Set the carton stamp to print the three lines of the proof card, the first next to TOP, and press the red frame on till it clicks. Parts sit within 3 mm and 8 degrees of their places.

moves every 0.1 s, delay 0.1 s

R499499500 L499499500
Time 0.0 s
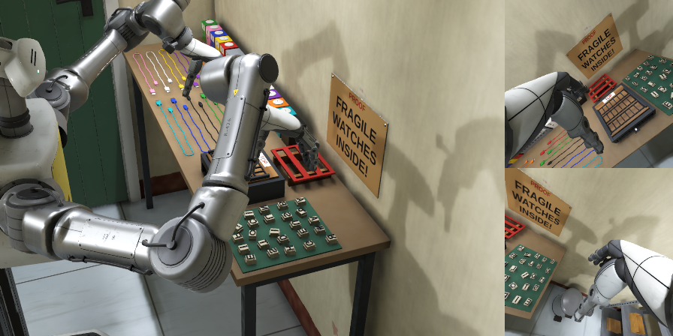C535 R510685520500600500598500522103t509490633i525612635m507613635r489613631e472675439 L468699625500600500402500478104t509510633i525388635m506387635r489387631e405682689

Ri499500500m500498500
Ri497500500m499479498r500489501
Ri494500500m498453484r499455493
Ri493500499m500442458r499437468
Rm501460454r500448443
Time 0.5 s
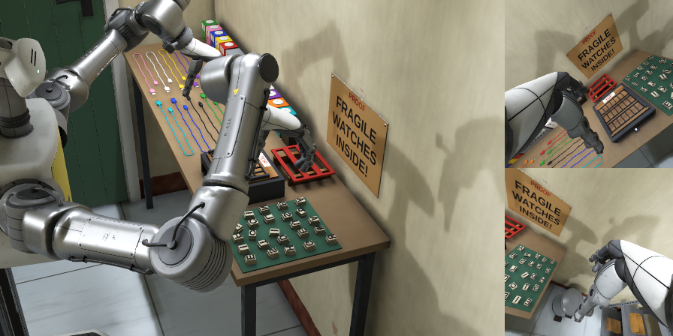C535 R510685520500600500598500522087t509490633i520612635m505575626r488580629e472675439 L468699625500600500402500478104t509510633i525388635m506387635r489387631e404682689

Rm502484468r500477450
Rr501495478
Rm500499493r501500493
Rr501501497
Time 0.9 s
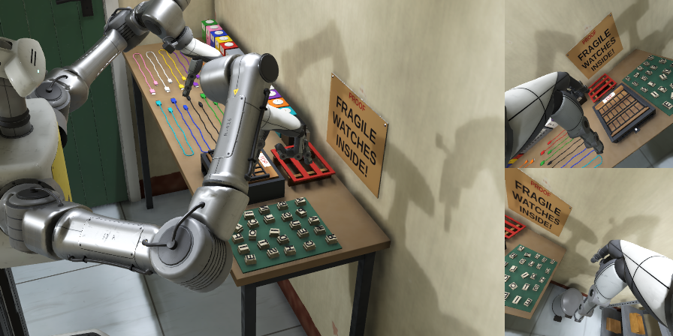C535 R510685520500600500598500522073t509490633i517612634m507547584r488542575e472675439 L468699625500600500402500478104t509510633i525388635m506387635r489387631e404682689

Rm500500497
R499498499 L499497499
R499494499e501495500 L499494499e501495499
R498488499e501489500 L499488499e501490500
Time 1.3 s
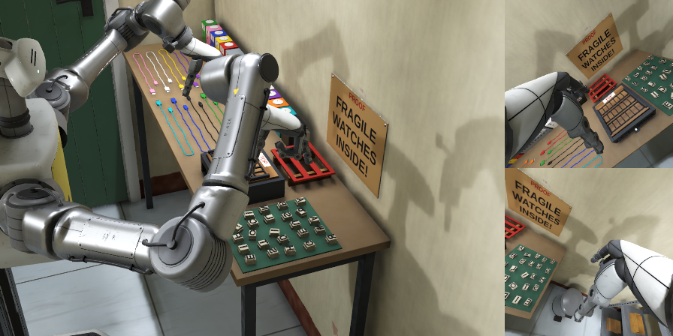C535 R510684520500600500598500522073t509490633i517612634m507547580r489544571e472675439 L468698625500600500402500478104t509510633i525388635m506387635r489387631e405682689

R498483500e501484501 L498483500e501485500
R498479500e501481501 L498479500e501481500
R499474500e501478502 L499475500e501477499
R499472499e501477503 L499472499e503477498
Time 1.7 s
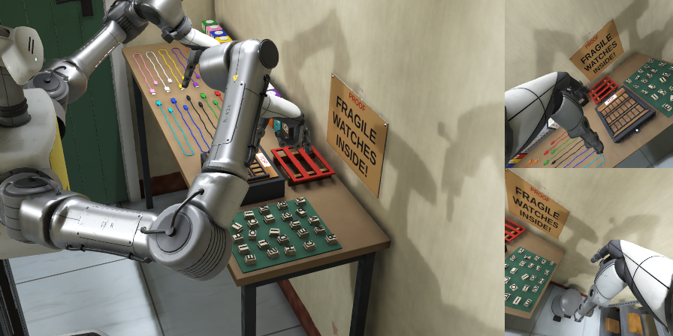C535 R510677520500600500598500522073t509490633i517612634m507547580r489544571e472669439 L468691625500600500402500478104t509510633i525388635m506387635r489387631e405675689

R499475499e501479502 L499475499e503480499
R499478499e501480501 L499478499e502480500
R499477500e501478501 L499477500e501479500
R499478500e501479501 L499478500e501479500
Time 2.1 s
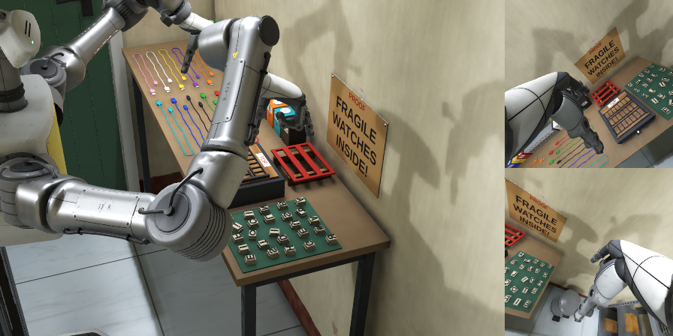C535 R510667519500600500598500522073t509490633i517612634m507547580r489544571e472659439 L468681625500600500402500478104t509510633i525388635m506387635r489387631e405666689

R499477500e501479501 L498478500e501479500
R499477499e501479501 L498477499e501479500
R499476499e501479501 L499476499e502478499
R498478499e501479501 L499477499e502479499
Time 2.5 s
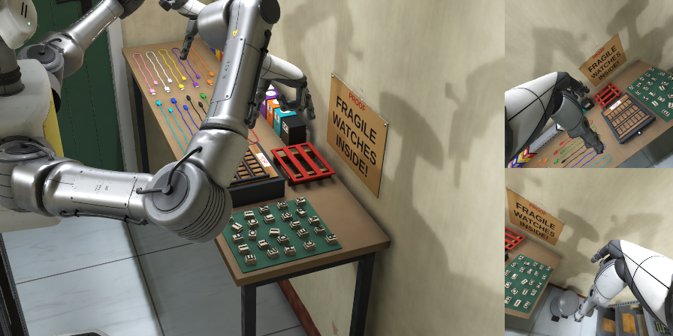C535 R510658520500600500598500522073t509490633i517612634m507547580r489544571e472650439 L468671625500600500402500478104t509510633i525388635m506387635r489387631e405657689

R498477500e501479501 L499477500e501479500
R499478500e501479501 L499478500e501480500
R499477500e501479501 L499478500e501480500
R499477499e501479501 L499477499e502479499
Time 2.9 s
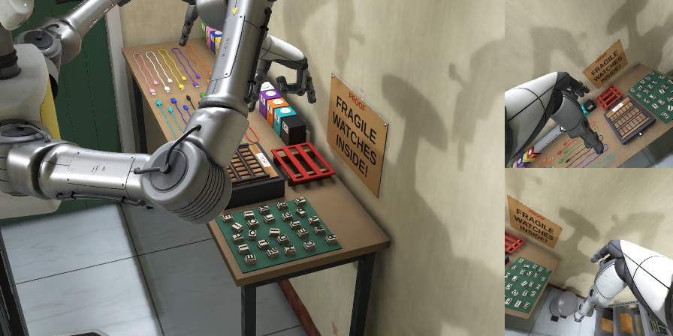C535 R510650520500600500598500522073t509490633i517612634m507547580r489544571e472641439 L468663625500600500402500478104t509510633i525388635m506387635r489387631e405647689

R499477499e501480501 L499477499e502479499
R499479499e501481501 L498479499e501481500
R498480500e501481501 L498480500e501482500
R498479500e501480501 L499479500e501481500
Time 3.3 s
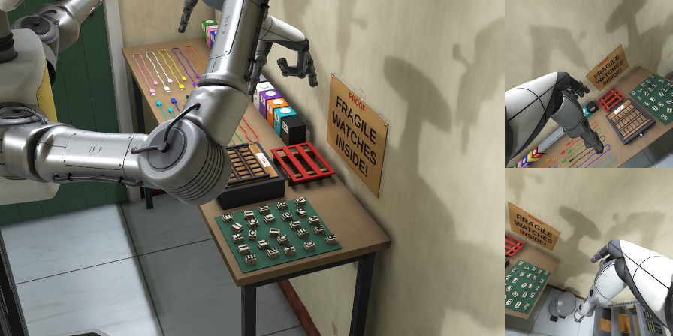C535 R510640519500600500598500522073t509490633i517612634m507547580r489544571e472632439 L468654625500600500402500478104t509510633i525388635m506387635r489387631e405639689

R498478500e501480501 L499478500e502480499
R499479499e501481501 L499479499e502480500
R499478499e501480501 L498478499e502480500
R499478499e501479501 L499478499e501479500
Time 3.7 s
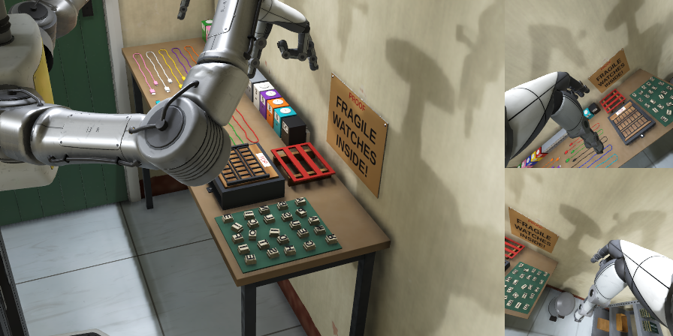C535 R510631520500600500598500522073t509490633i517612634m507547580r489544571e472623439 L468645625500600500402500478104t509510633i525388635m506387635r489387631e405630689

R498481500e501481500 L499481499e500481500
R498487500e501486500 L499487500e500486501
R499492500e501493500 L498492500e501493501
hold
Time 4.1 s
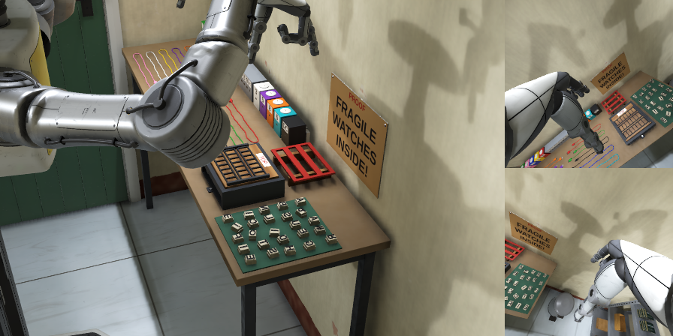C535 R510625520500600500598500522073t509490633i517612634m507547580r489544571e472615439 L468639625500600500402500478104t509510633i525388635m506387635r489387631e404622689

hold
hold
hold
hold
R498499499
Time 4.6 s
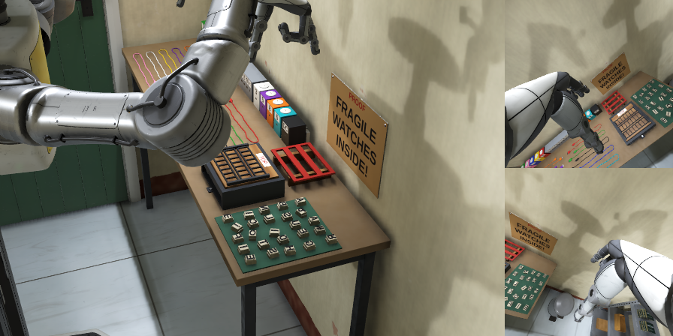C535 R510624520500600500598500522073t509490633i517612634m507547580r489544571e472615439 L468638625500600500402500478104t509510633i525388635m506387635r489387631e404621689

Rt500502501i499498501
Rt501506501i500491502 L498503501500501500500
Rt502509501i500487502 L496509503500502500500
Rt502510500i500487500 L492515506500503500500
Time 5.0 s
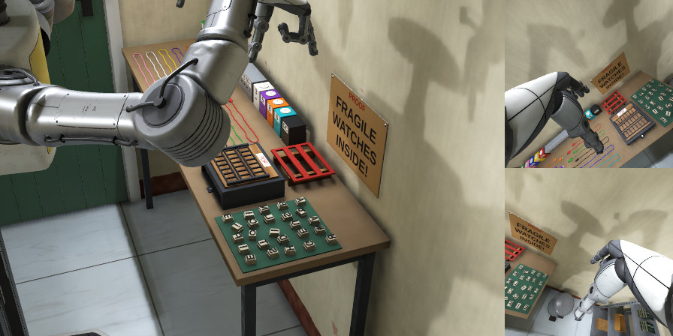C535 R510624519500600500598500522067t509493634i516606636m507547580r489544571e472615439 L468639625500600500402500479104t509510633i525388635m506387635r489387631e404622690

Ri500490499e499497500 L490519508500503500500
Ri500491499e497494498 L489524509500504500500
Rt501502499i500491500 L488528510500505499500
Rt501505500i500490500e498495499 L486531512500506500500
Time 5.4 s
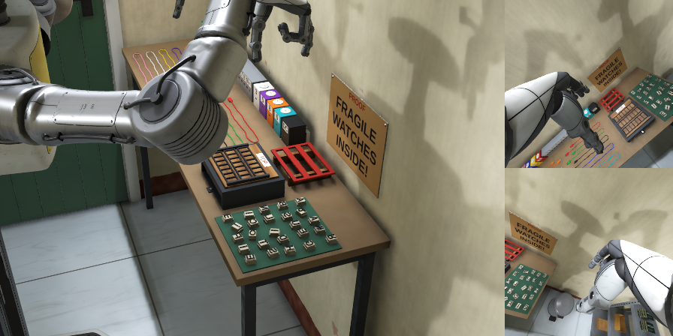C535 R510624520500600500598500522050t511502634i516591635m507547580r489544571e471613438 L465648629500600500401500484104t509510633i525388635m506387635r489387631e396625693

Rt502509500i500490500 L485534513500506500500
Rt502510500i500489500 L485537514500507500500
Rt502511500i500490500 L484539514500507500500
Rt502510500i500496500 L484540515500507500500
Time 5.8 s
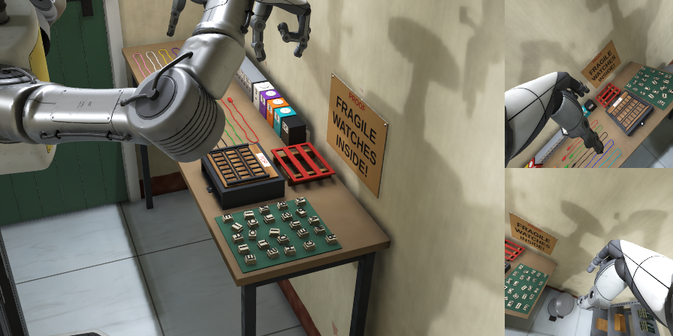C535 R510624520500600500598500522034t512512634i516578635m507547580r489544571e470612437 L459663634500600500400500494104t509510633i525388635m506387635r489387631e380629697

Rt502509500i500496500 L483541515500507500500
Rt501508500 L483540515499507500500
Rt501504500i499500500 L483540515499507500500
Rt500511498i501486497m500500498r500500499 L484539515500507500500
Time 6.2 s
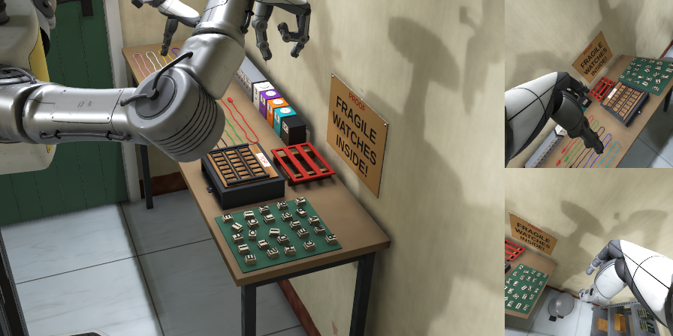C535 R510624520500600500598500522022t514522634i517574635m507547580r489544571e470612437 L453679640500600500400500503104t509510633i525388635m506387635r489387631e362626698

R499500499t500500501i500499500m500501500r500499500 L485538514500507499500
Rt500501501m500500501r500500501 L486535513500506499500
Rt500507499i500497499m500500501r500500499 L486532512500506500500
Rt500502500i499503501r500501500 L488528510500505500500
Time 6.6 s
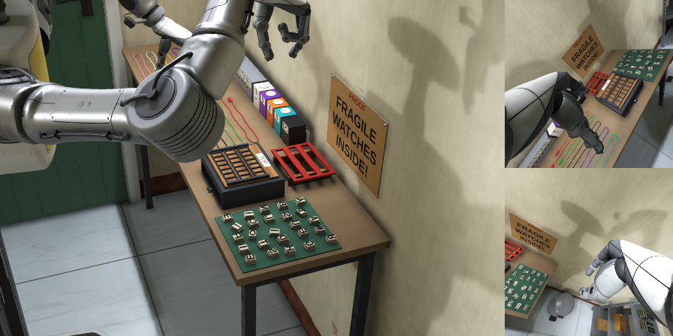C535 R510624520500600500598500522016t515527634i517571635m507547580r489543571e470612437 L447696647500600500401500514104t509510633i525388635m506387635r489387631e353619696

Ri499503501 L489526509500505500500
Rr500500501 L490521508500504500500
L492517506500503500500
L495511504
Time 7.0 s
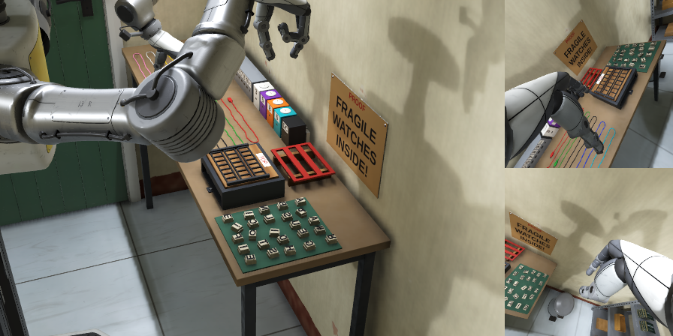C535 R510624520500600500598500522015t515529634i516572636m507547580r489544571e470612437 L443707651500600500402500520104t509510633i525388635m506387635r489387631e351619695

hold
L498500499
hold
hold
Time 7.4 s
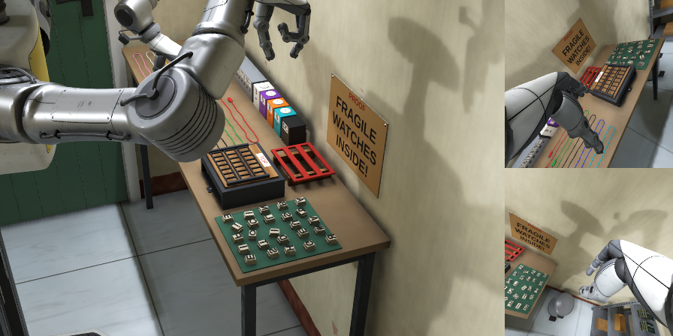C535 R510624520500600500598500522015t515528634i516572636m507547580r489544572e470612437 L442709651500600500402500521104t509510633i525388635m506387635r489387631e350619695

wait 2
R498499498 L499498499
L498497498
R498499498
L499499499
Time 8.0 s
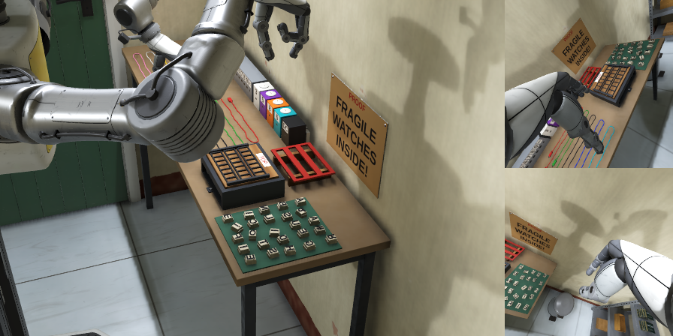C535 R510624520500600500598500522015t515528634i516572636m507547580r489544572e470612437 L442709651500600500402500521104t509510633i525388635m506387635r489387631e350619695

hold
R499499499 B501501501
B506508506
B515521515
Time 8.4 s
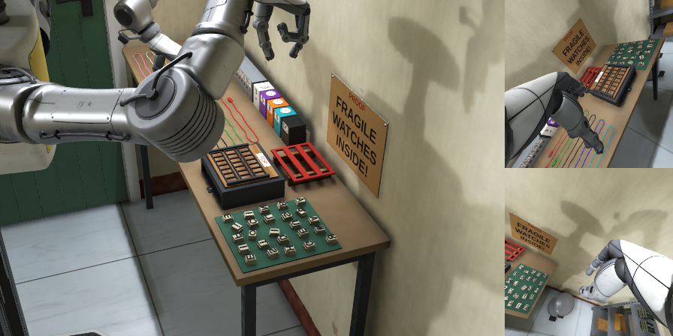C535 R510624520500600500598500522015t515528634i516572636m507547580r489544572e470612437 L442709652500600500402500521104t509510633i525388635m506387635r489387631e350619695

B523534525
B529543531
B531546533
B528542530
